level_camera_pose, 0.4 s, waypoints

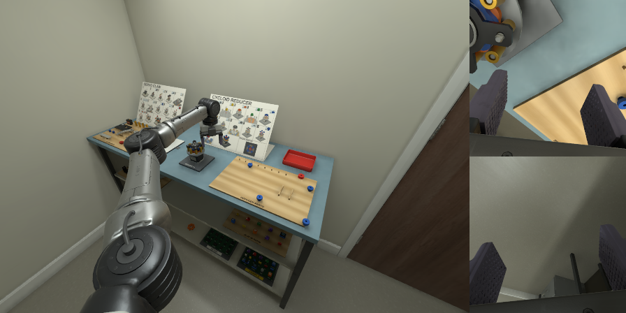R 261 287 -490, 0 100 0, 10 0 -99, 94. L -111 446 760, 0 100 0, 97 0 26, 74. Base. Head 84 35. Camera 579, 0 57 82, 100 0 0
R565572128500600500510500401094 L472612440500600500597500526074 B500500500 E500500

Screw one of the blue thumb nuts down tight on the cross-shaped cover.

L512620432500600500597500523035
